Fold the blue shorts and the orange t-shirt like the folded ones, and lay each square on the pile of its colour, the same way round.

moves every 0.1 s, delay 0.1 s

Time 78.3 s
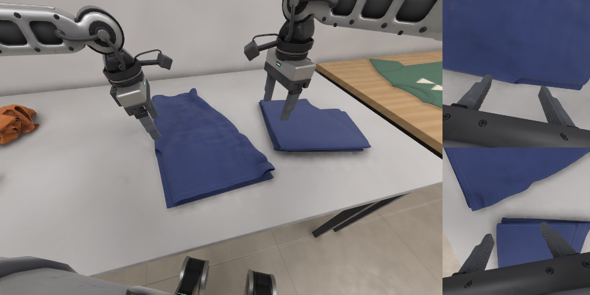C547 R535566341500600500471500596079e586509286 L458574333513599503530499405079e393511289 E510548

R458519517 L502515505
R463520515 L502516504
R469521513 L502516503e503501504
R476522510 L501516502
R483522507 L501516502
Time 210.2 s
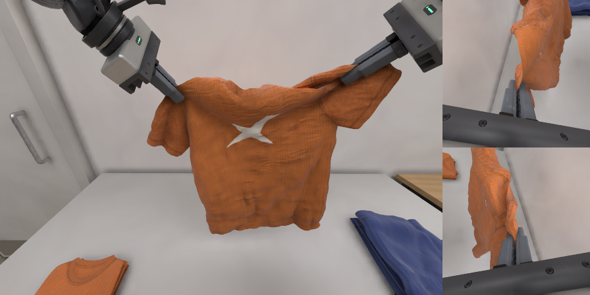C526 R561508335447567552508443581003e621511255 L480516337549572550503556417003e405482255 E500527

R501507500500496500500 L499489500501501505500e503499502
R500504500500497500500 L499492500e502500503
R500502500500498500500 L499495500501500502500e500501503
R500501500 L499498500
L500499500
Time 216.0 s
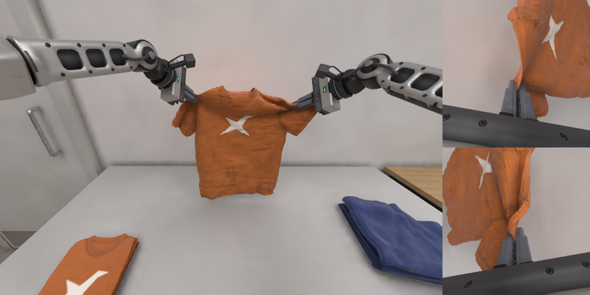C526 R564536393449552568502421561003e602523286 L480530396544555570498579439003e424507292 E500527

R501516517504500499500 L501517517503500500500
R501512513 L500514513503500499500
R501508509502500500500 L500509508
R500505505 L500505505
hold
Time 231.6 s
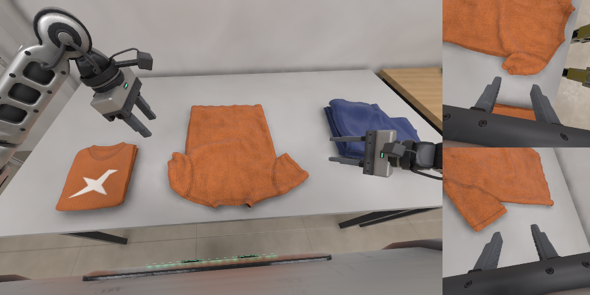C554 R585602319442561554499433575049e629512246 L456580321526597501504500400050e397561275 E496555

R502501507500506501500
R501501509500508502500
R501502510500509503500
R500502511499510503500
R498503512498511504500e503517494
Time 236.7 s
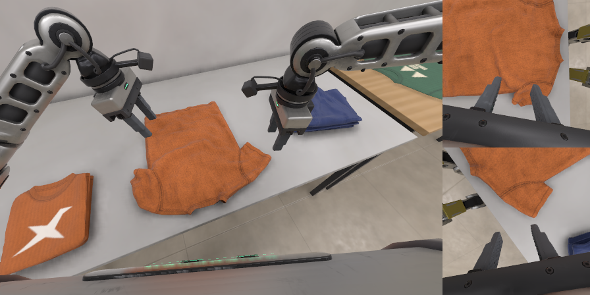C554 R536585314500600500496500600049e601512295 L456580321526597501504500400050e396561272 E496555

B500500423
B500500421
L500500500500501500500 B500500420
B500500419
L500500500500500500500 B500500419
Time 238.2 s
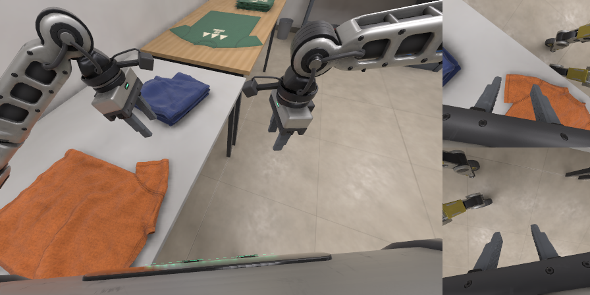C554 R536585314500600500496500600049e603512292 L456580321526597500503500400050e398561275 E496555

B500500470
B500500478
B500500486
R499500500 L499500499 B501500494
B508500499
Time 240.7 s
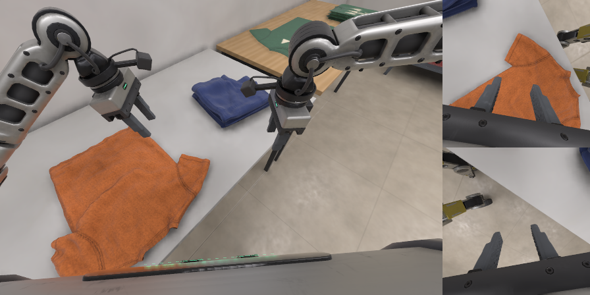C554 R536585314500600500496500600049e605512290 L455580321526597501504500400050e399561278 E496555

R499500500 B500500581
B500500580
R500500500 B500500579
B500500578
B500500575
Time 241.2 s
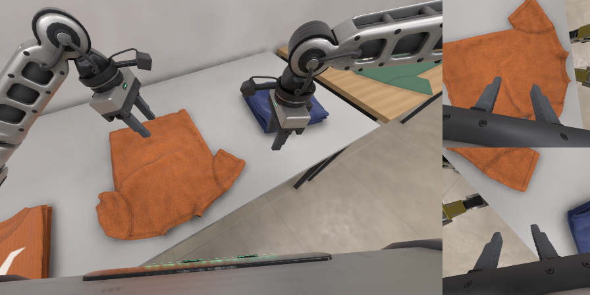C554 R536585314500600500496500600049e604512290 L455580321526597501504500400050e399561278 E496555

B500500571
B500500566
B500500561
B500500556
B500500550
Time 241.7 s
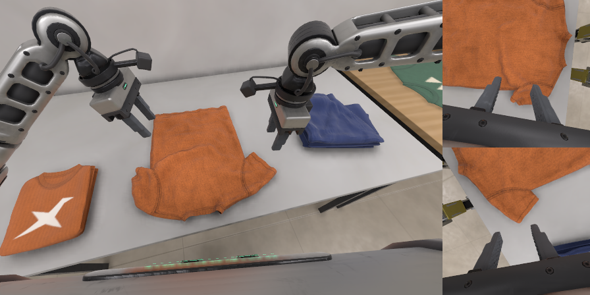C554 R536585314500600500496500600049e602512293 L455580321526597501504500400050e397561275 E496555

B500500544
R501500500 B500500537
L501500500 B500500529
B500500521
B500500513
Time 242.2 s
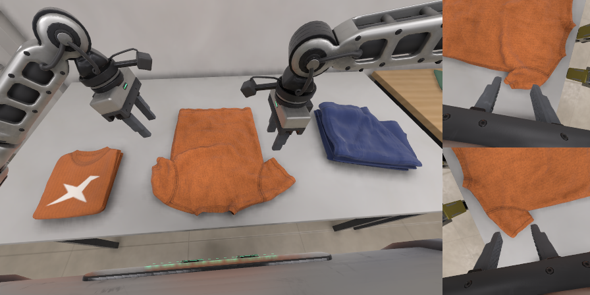C554 R536585314500600500496500600049e603512292 L456580321526597501504500400050e398561275 E496555

R501500499 B501500506
B509500501
L501500501 B522500499
R500501503 B534500500
B537500500
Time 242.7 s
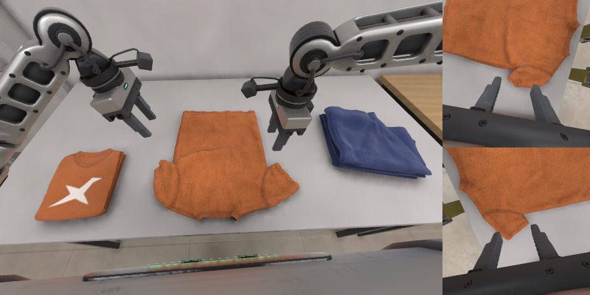C554 R536585314500600500496500600049e603512293 L456580321526597501504500400050e397561275 E496555

B528500500
B512500500
hold
hold
hold
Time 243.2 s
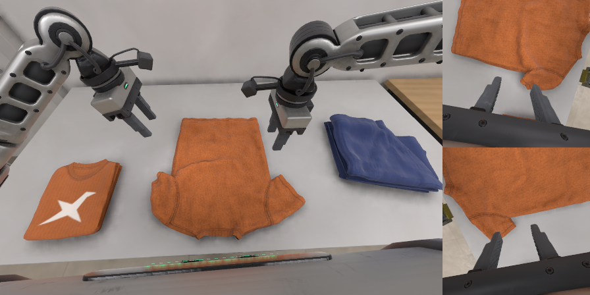C554 R536585314500600500496500600049e603512293 L456580321526597501504500400050e397561275 E496555

hold
hold
hold
R500503500 L500503500
R500510500e500509500 L500510500e500509500
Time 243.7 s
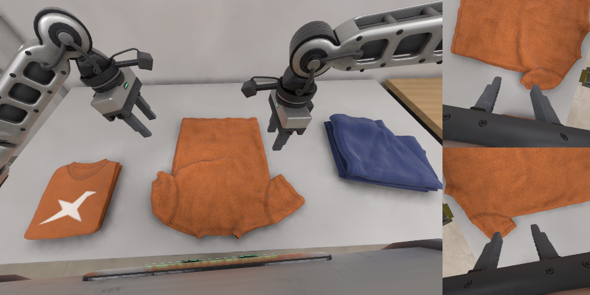C554 R536585314500600500496500600049e603512293 L456580321526597501504500400050e397561275 E496555

R500518500e500518500 L500518500e500518500
R500523500e500522500 L500523500e500522500
R500523500e500522500 L500523500e500522499
R500521500e500521500 L500521500e500521500
R500515500e500518499 L500514500e501518502
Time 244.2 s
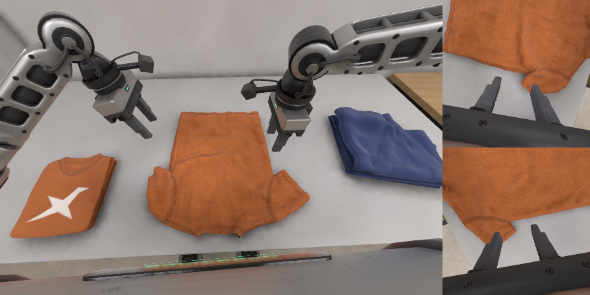C554 R536586314500600500496500600049e603511293 L456581321526597501504500400050e397560274 E496555

L500506500
hold
hold
hold
hold
R497501499 L500501503
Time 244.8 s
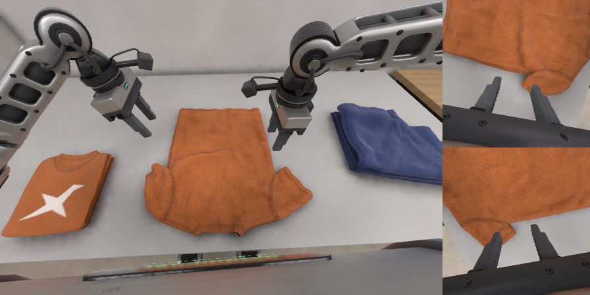C554 R536585314500600500496500600049e603512293 L456580321526597501504500400050e397561275 E496555

R493500497 L500501506500499499500e498495502
R488500494500500501500 L500502512500498498500e496490503
R483500491500500502500 L499504517501498498500e496488504
R476501489500500502500 L500505523501497498500e498487506
R470501487500500502500 L500506528501496497500e502490508
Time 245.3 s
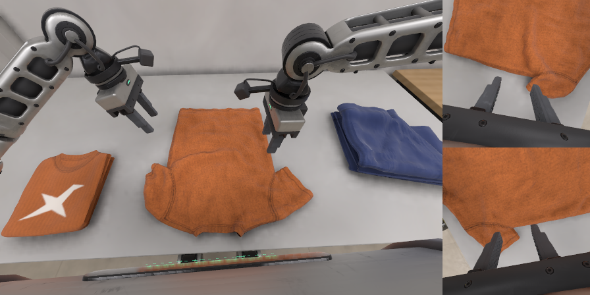C554 R530585311498600500496500600049e597511296 L456581327528596502507500400050e396556277 E496555

R467501485500501503500 L501507531501496496500
R466501485500501503500 L502508531501495496497
R465501485500500503500 L502509530501495496500
R465502486500500503500 L502510528501495496500
R465502487500500503500 L502510526501495496500
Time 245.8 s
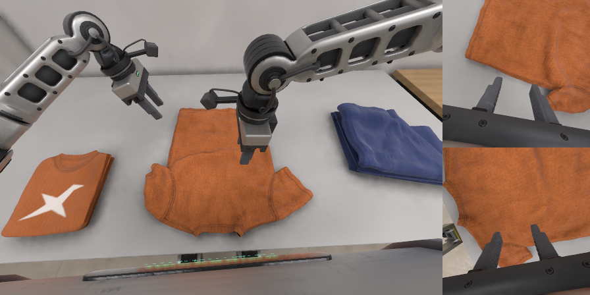C554 R513586303494600500497500600049e586511303 L456585342534594505514500401047e401555282 E496555

R466502487499500503497e468499509 L503510525502495496500
R466502488499501503500e469500508 L503511524502495496500
R466502489500501503500e470503507 L503511522501495496500
R467503490500500503500e469503505 L504511520501495496500
R467504490500500503500e470504504 L504512518501495496500
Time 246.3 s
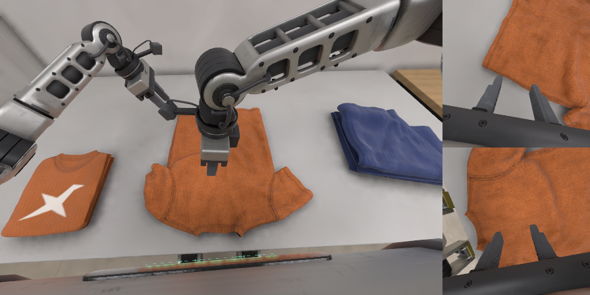C554 R492587296489599499498500600046e565512309 L458591357541591510525500403047e409557287 E496555

R465505491500500504500 L505513517
R463507491500500504500 L506514516
R462511492500500503500 L508515515
R461514492500500503500 L508516515
R462517492500500503500 L508517513
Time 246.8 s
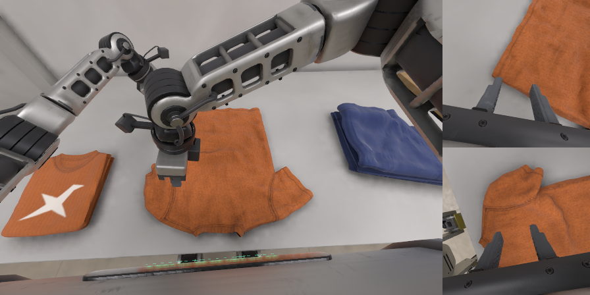C554 R471591291483599499498500600046e546518309 L462599366543589512528500404047e417557291 E496555

R464519493500500504500 L508516511
R468520494500500504500 L506515508
R474520495501500503500 L504515505
R482520497501500502500 L502515502
R489520499500500502500 L500514500
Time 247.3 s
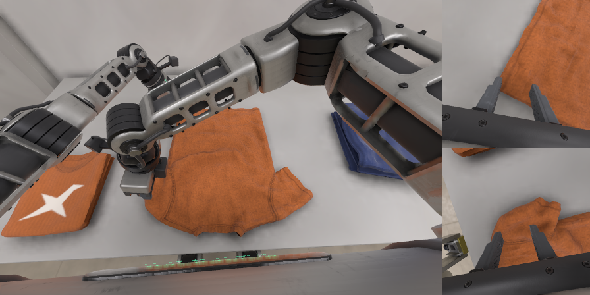C554 R454602288478597500498500600046e532527306 L465608371543589512528500404047e424558294 E496555

R493521500500500502500 L500513500
R496520500 L500511500
R498517500 L500509500
R499514500 L500507500
R500510500 L500504500
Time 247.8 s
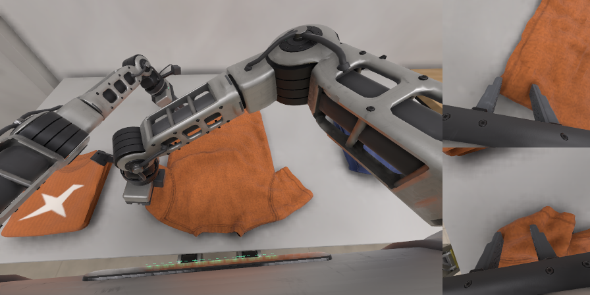C554 R451613287476597499498500600046e529533305 L465614371543589513528500404047e426559294 E496555

R500506500 L500502500500500500497
L500501500500500500496
hold
L500500500500500500503
hold
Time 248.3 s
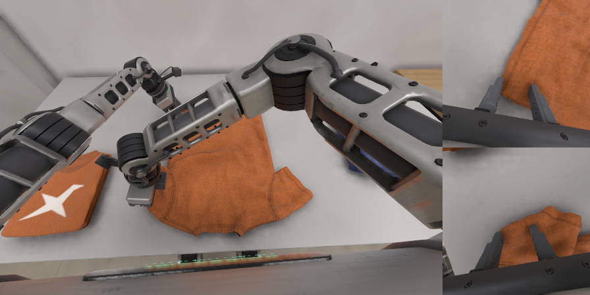C554 R451615288476597500498500600046e529534305 L465615371543589513528500404044e426560294 E496555

hold
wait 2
R500501500 L500501500
hold
R500502500 L500502500
R500502500
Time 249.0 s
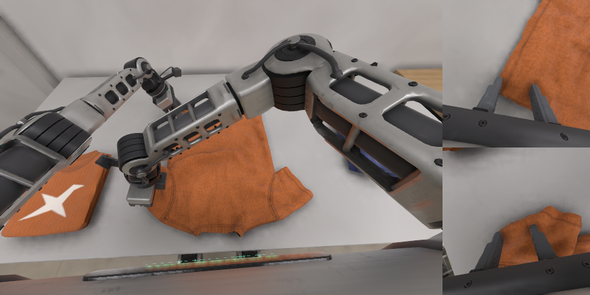C554 R451615288476597500498500600046e529535305 L465616371543589513528500404046e426560294 E496555

R500503500 L500502500
R500503500
R500503500 L500501500
R500503500 L500501500
L500502500
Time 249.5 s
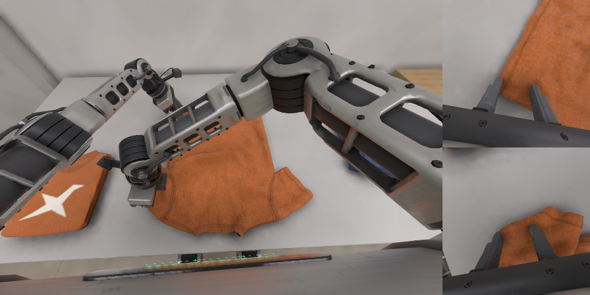C554 R451617288476597500498500600046e529536305 L465616371543589513528500404046e427560294 E496555

hold
R500501499 L500501500
R500502499 L500502500
R500502500
R500502500
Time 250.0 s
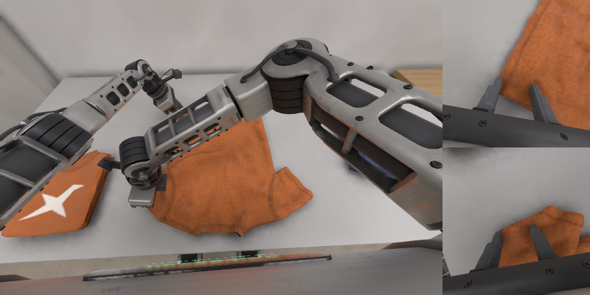C554 R451617288476597500498500600046e529536305 L465617371543589513528500404046e427560294 E496555

L500502500
R500502500
hold
L500502500
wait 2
R500503500499500500493 L500502499500500500493
hold
R501502499499500500494 L500503498500500500494
L501503498
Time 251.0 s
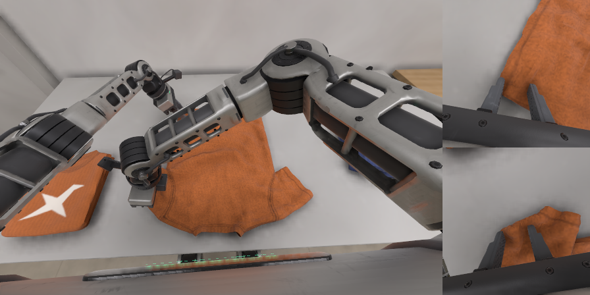C554 R451617288475597500498499600033e529536305 L465617371543589513528500404033e426560293 E496555

R500502500499500499494 L501503498500500500494
L500503497
R500503499500500500494 L500502497499500500495
hold
R501502499499500500494 L500503498500500500494
